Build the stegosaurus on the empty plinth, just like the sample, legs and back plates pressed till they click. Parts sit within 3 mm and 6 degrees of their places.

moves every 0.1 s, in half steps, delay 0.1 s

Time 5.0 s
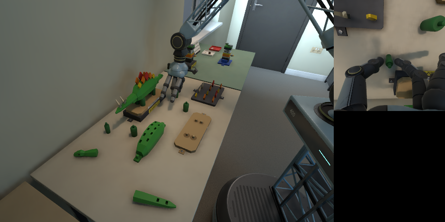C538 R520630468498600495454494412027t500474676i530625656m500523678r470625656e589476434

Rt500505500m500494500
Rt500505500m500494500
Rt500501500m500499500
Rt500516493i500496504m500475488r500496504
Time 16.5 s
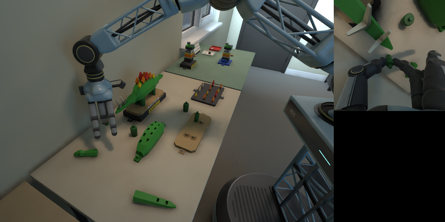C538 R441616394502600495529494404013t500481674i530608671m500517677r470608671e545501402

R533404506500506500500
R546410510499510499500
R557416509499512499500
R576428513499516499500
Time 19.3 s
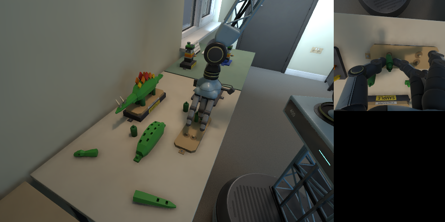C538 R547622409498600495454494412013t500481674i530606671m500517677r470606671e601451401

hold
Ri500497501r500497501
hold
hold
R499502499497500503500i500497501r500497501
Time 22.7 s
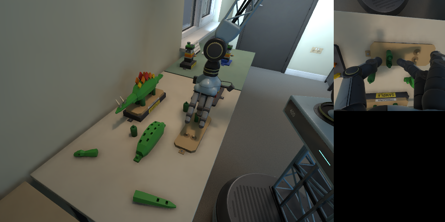C538 R546618411496600493454492412044t500466675i530614666m500533678r470614666e606450402

R442484599t500495500i500507494r500507494
R444504593501500499500
R456520574i500505496r500505496
R467530554503500500500
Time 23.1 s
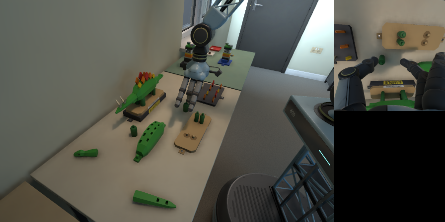C538 R535612429497600493454493412060t500458676i530621661m500540678r470621661e604453409

R483528530
R493522513
R500514503
hold
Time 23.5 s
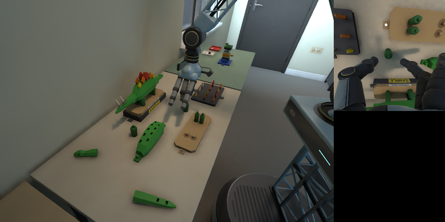C538 R531618436498600494454493412060t500457676i530625657m500540678r470625657e599458415

R499500499
hold
hold
hold
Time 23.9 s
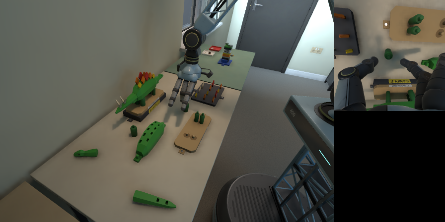C538 R530618436497600494454494412060t500457676i530625657m500541678r470625657e598459415

hold
R500506500t500503500m500497500
R500516500t500505500m500495500
R500530500
R501538499501500499500t500505500m500495500
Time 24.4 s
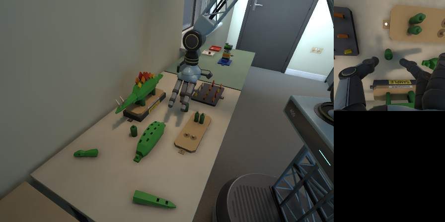C538 R530621437497600494454494412055t500460676i530625657m500538678r470625657e598459416

R501542499t500505500m500495500
R499538499t500505500m500495500
R500528500t500505500m500495500
R500516500t500505500m500495500
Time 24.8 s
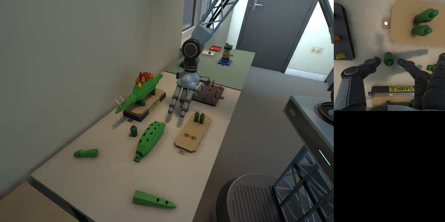C538 R530629436498600495454494412044t500465676i530625657m500532678r470625657e592463418

R501506499501500501500t500505500m500495500
Rt500505500m500496500
Rt500505500m500496500
Rt500505500m500496500
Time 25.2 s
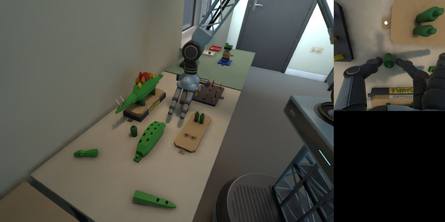C538 R530630436498600495454495412033t500471676i530625657m500527678r470625657e591464419

Rt500505500m500496500
Rt500505500m500496500
Rt500501500m500499500
Rt500514495i500497502m500478491r500497502
Rt500529486i500494505m500456476r500494505
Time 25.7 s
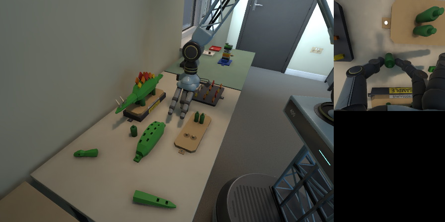C538 R530630436498600495454495412026t500475676i530625657m500524678r470625657e591464419

R500498500t500540477i500493506m500444461r500493506
R500490500t500539478i500492506m500445462r500492506
R500480497i500492506r500492506
R499470486i500492506m500444462r500492506
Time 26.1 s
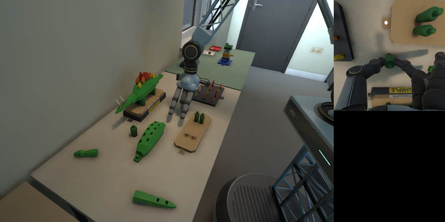C538 R530629436498600495454495412021t500478674i530618663m500521677r470618663e592464418

R499464472i500492505r500492505
R497466453i500492505r500492505
R495472435t500537480i500492505r500492505
R495478414i500492505r500492505
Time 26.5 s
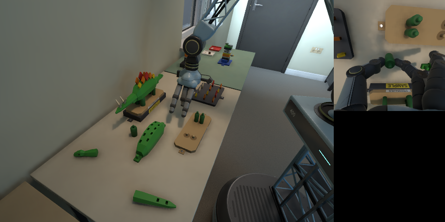C538 R530623431497600495454495412021t500478674i530608670m500521677r470608670e595459413

R494480397i500492505r500492505
R494482386499500499500
R494484386
R493490396
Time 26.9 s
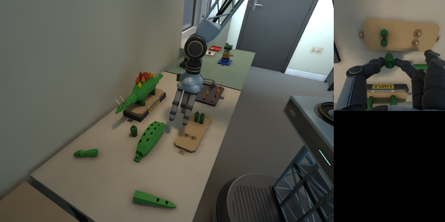C538 R529619411498600495453495412021t500478674i530599675m500521677r470599675e595454402

R495498408
R496512431
R498524452
R499526475
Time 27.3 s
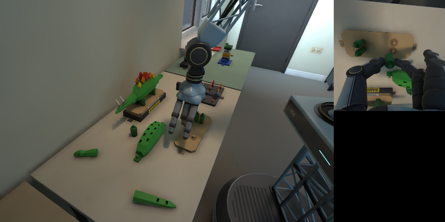C538 R528618392498600495454495412021t500478674i530598676m500521677r470598676e592453392

R500520492
R500510500499500501500
hold
hold
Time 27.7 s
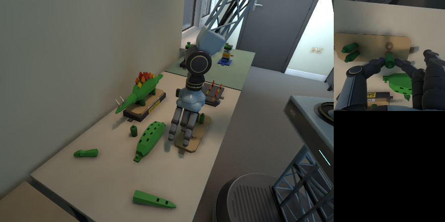C538 R528622388498600495454495412021t500478674i530598676m500521677r470598676e589455392

hold
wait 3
R499504501
R500508503
R501512501
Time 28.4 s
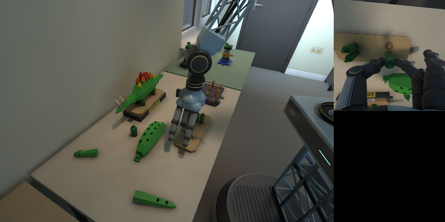C538 R528623388498600495454494412021t500478674i530598676m500521677r470598676e589455392

R500512500
R500514500
R500518500
R500522500
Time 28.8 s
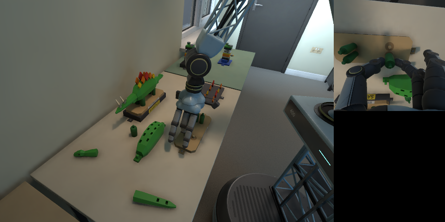C538 R528625388498600495454494412021t500478674i530598676m500521677r470598676e587456393

R500524500
R500526500
R500530500
hold
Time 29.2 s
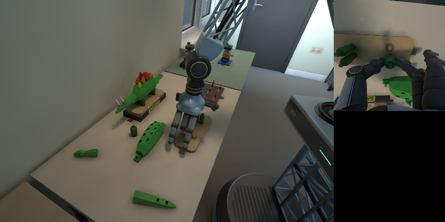C538 R528627388497600495454494412020t500479674i530598676m500522676r470598676e584457393

hold
R499516499
R499508499
R500506500
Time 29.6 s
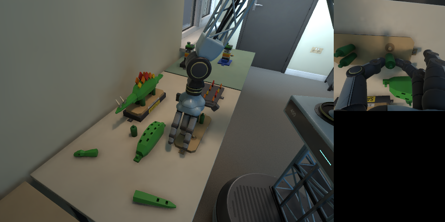C538 R528627388497600494453494412020t500479673i530598676m500522676r470598676e585457393

hold
R500506500500500500500
hold
Rt500529486i500501499m500455475r500501499
Rt500510496i500500499m500483494r500500499
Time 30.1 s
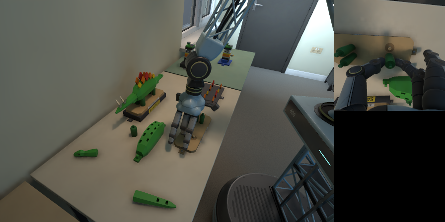C538 R528627388497600494453494412021t500478674i530598675m500522676r470598675e585457394

R500504500t500499500i500500501m500499500r500500501
Ri500500501m500499500r500500501
R500502500m500499500
R499500499t500499500i500498500m500499500r500498500
R499496499t500497500i500498500m500501500r500498500
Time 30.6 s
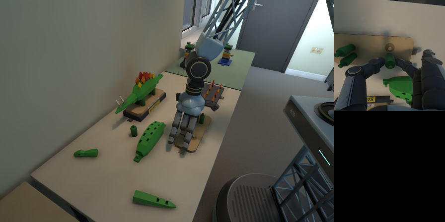C538 R528627389497600494453494412025t500476674i530596677m500525677r470596677e585457394

R500488500t500492501i500510494m500506500r500510494
R497474500t500486501i500520488m500512500r500520488
R489452500t500484501i500529481m500514500r500529481
R475438501t500488501m500511501
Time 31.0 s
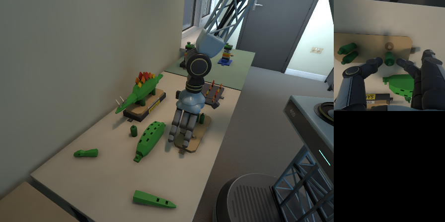C538 R527624388497600494454494412042t500467675i530602674m500532677r470602674e587456393

R438440502i500513490r500513490
R405456502i500505496r500505496
R380476503i500505496r500505496
R374490504
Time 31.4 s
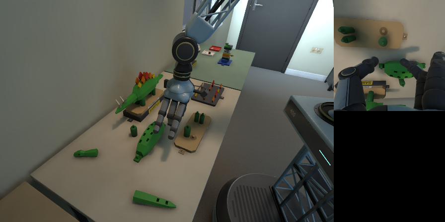C538 R513613389498600494454494412059t500458676i530617664m500540678r470617664e589454392

R374498504t500499500i500505496r500505496
R376502505i500504496r500504496
R383506503
R395512504501500501500i500504496r500504496
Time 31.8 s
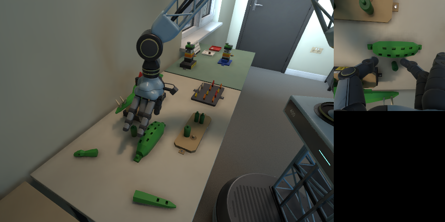C538 R487612390498600494453494412059t500458676i530621660m500540678r470621660e575464394

R417520502
R441528502
R466528501
R486522501
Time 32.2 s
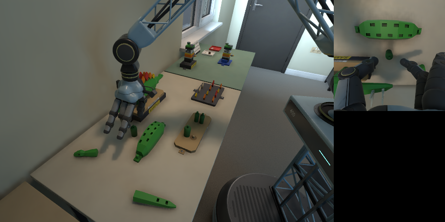C538 R471616390499600494453494412060t500458676i530621660m500540678r470621660e563475395

R497512500i500505496r500505496
hold
Ri500503497r500503497
hold
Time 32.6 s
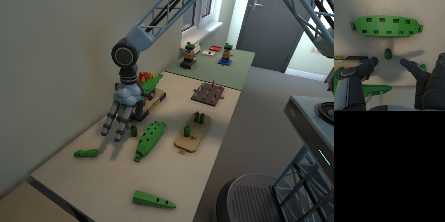C538 R470618390498600494454494412060t500458676i530625657m500540678r470625657e561477395

hold
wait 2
R500506500t500503500m500496500
R501514501t500505500m500495500
R501528501m500495500
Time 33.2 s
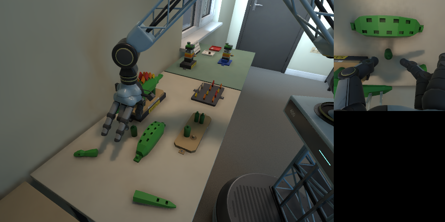C538 R470619390498600495454494412057t500459676i530625656m500539678r470625656e561477395

R503538500t500505500m500495500
R501544499t500505500m500494500
R501538499t500505500m500494500
R500526500t500505500m500494500
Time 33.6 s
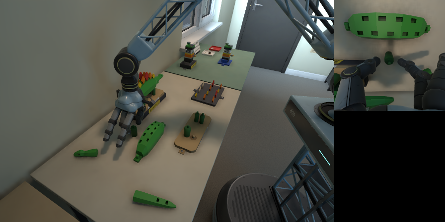C538 R470627390498600494453494412045t500464676i530625656m500532678r470625656e558481395

R500516500t500505500m500494500
R500508500t500505500m500494500
Rt500505500m500494500
Rt500504500m500494500
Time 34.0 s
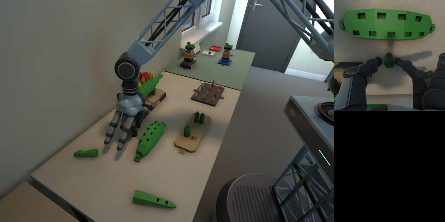C538 R470630390498600495453494412033t500470676i530625656m500525678r470625656e556483396

Rt500504500m500494500
Rt500504500m500494500
Rt500506498i500499501m500489496r500499501
Rt500522491i500494505m500467483r500494505
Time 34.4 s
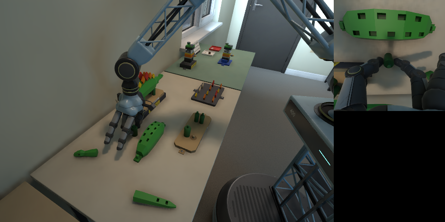C538 R470630390498600495453494412025t500473676i530625657m500521679r470625656e556483396

R500498500t500536482i500493506m500449466r500493506
R500490500t500540479i500493506m500445460r500493506
R501478499i500492506m500445460r500492506
R507456498i500492506r500492506
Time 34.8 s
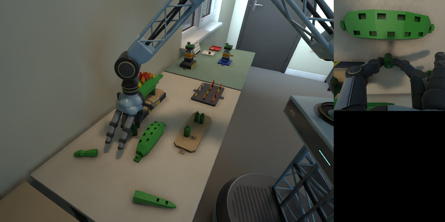C538 R470629390498600495453494412021t500475675i530618663m500519677r470618663e556482396

R515438498i500492506m500444460r500492506
R531424499i500492505r500492505
R548422498i500492505r500492505
R571430494i500492505r500492505
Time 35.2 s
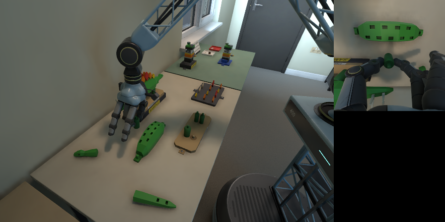C538 R475616390497600495454494412021t500475674i530608670m500519677r470608670e563474395

R587438491i500492505r500492505
R602450490
R611460491
R616472490
